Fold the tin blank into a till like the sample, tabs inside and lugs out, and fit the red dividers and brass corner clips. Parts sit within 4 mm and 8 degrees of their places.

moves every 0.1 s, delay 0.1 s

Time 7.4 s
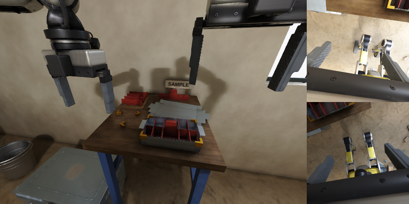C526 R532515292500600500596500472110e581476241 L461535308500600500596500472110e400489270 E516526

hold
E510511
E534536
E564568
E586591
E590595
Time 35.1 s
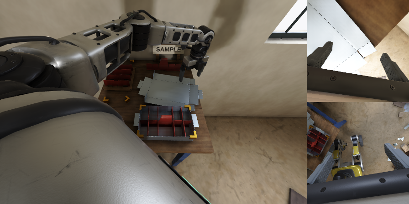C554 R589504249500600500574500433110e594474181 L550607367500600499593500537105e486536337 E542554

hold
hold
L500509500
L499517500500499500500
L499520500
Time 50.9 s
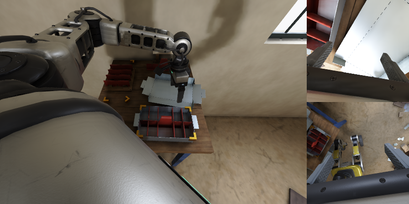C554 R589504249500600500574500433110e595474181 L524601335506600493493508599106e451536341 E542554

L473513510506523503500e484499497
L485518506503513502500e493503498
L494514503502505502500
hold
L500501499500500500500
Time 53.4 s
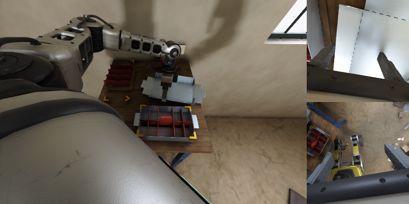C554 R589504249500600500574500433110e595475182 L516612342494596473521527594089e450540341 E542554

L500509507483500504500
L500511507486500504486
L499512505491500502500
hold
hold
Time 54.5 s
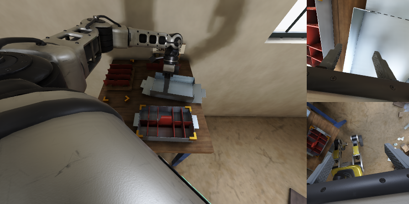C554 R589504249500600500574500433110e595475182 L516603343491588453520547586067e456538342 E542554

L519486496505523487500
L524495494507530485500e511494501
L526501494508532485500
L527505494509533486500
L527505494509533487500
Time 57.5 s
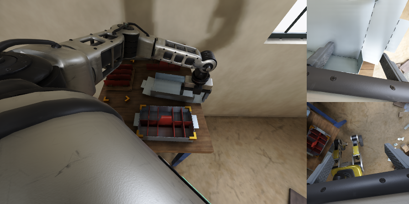C554 R589504249500600500574500433110e595475182 L549615337504600499598496479100e477544339 E542554

L497506500496500484500
L496505500496500483500
L495505501496500482489
L494506501496500482500
L492507501496500483488
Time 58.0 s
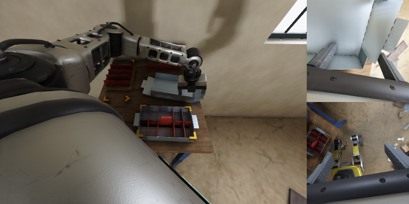C554 R589504249500600500574500433110e595475182 L548612337527596495594473479089e463544341 E542554

L491509502496500484500
L490510502496500487487
L491511502497500492500
hold
hold
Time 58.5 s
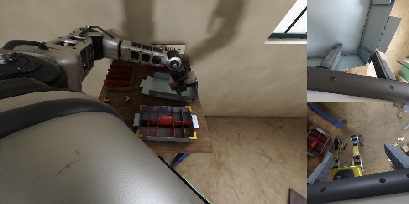C554 R589504249500600500574500433110e595475182 L546610337549586490584450481065e449546339 E542554

hold
L494512500499500496500
L493512501498500493494
L493512501498500495500
hold
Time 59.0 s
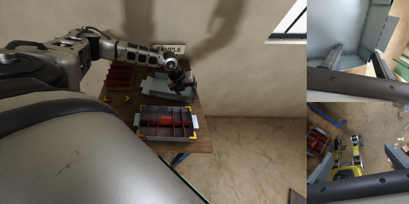C554 R589504249500600500574500433110e595475182 L545610338556582488580443482060e445547339 E542554

hold
hold
L499499500500500500500e499496501
L501485500e499492502
L503473500e496489502
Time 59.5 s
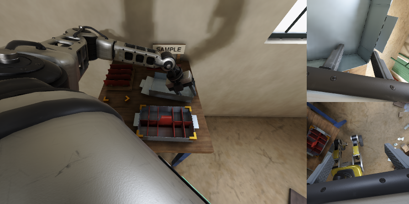C554 R589504249500600500574500433110e595475182 L545607337556582488580442482059e444545338 E542554

L498470500500500502540e496487502
L480478504502500511540e494483502
L461487509504500521540
L446497512506500528514
L439505512507500531500
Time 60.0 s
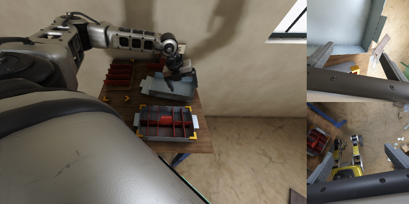C554 R589503249500600500574500433110e595475182 L531598340534594493592466480106e441536339 E542554

L437508513506500528500
L439507513504499523500
L444507512503499514500
L453509510501500507500
L469515507
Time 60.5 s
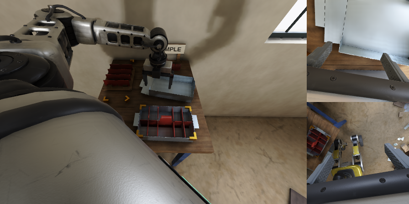C554 R589504249500600500574500433110e595475182 L501601347501600500598499479106e430533336 E542554

L485518503
L494512501
L498505500
hold
hold
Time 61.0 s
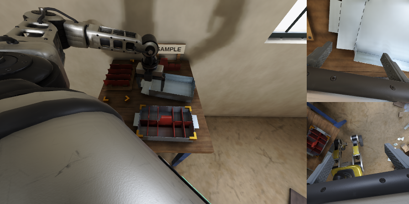C554 R589504249500600500574500433110e595475182 L497606347500600500598500479106e428534334 E542554

L500508501
L499517501500501500500
L499520501
L499518501
L499516501501500502500
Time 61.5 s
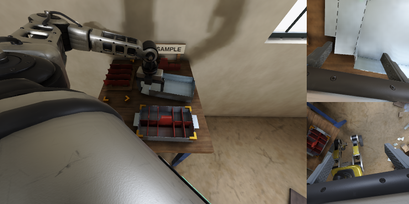C554 R589504249500600500574500433110e595475182 L497613348500600500598500478106e429536335 E542554

L499515500501500504500
L500511500501500504500e510502504
L501511499501500504491e509501504
hold
L498510500500500506500
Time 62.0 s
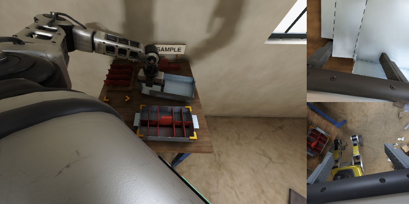C554 R589504249500600500574500433110e595475182 L498615348499600501598501478101e431536336 E542554

L498509500501500509500
L498508499502500512493
L499506499503500515500
L500506499503500517500
L501505499503500518500
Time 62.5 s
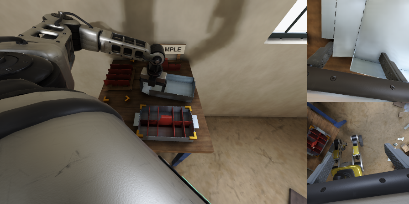C554 R589504249500600500574500433110e595475182 L498613348485599504596515478097e438537339 E542554

L502505499504500518489
L504506498504500519500
L505507498503500518486
L505509498503500517500
L504509498503500515489
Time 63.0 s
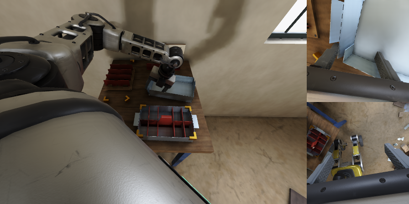C554 R589504249500600500574500433110e595475182 L501611348462592509590539480076e451538342 E542554

L502510498502500510500
hold
hold
hold
L498498500500500501500
L499485500500500500500
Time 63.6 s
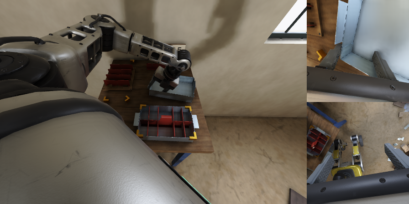C554 R589504249500600500574500433110e595475182 L502610347454588511586547480067e458539342 E542554

L500472501
L502468500501498498505
L511476500502490490500
L521485500502483481500
L527494501501478475500
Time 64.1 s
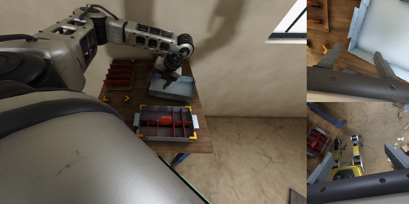C554 R589503249500600500574500433110e595475182 L505598347463592509592538490072e455534342 E542554

L529500500500475474500
L530502500498474474500
L531502500495474474500
L530501501493474474500
L530500501490474475500
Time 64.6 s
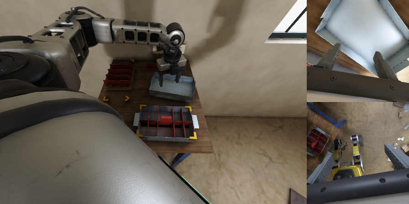C554 R589504249500600500574500433110e595475182 L522598347512599497592490539072e444537340 E542554

L530499500488475475500
L530499500486476476500e486506495
L530499500483477476500e488507495
L530498500481478477500
L529498500479479477500
